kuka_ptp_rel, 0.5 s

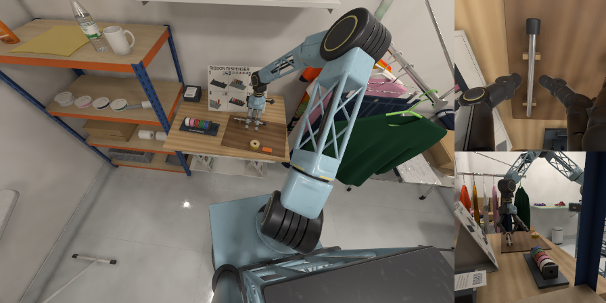R joints 35 49 36 98 -38 46 -137, 743 -124 75, 0 0 -100, -91 41 0, 26, tips 0 -26 176, 30 123 159, 0 24 178, -30 119 162. Torso joints 509. Base. Camera 9 191 847, 53 -10 -84, -18 -98 0

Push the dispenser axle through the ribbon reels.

PTP_REL {A1 -1.14, A2 2.33, A3 -1.73, A4 0.02, A5 -1.60, A6 -2.47, A7 1.20}
GRIP(13.5)
SET_thumb({thumb_x 0.0, thumb_y 7.0, thumb_z 0.0})
SET_middle({middle_x 0.0, middle_y -7.6, middle_z 0.1})
SET_ring({ring_x 0.0, ring_y 3.1, ring_z -3.0})
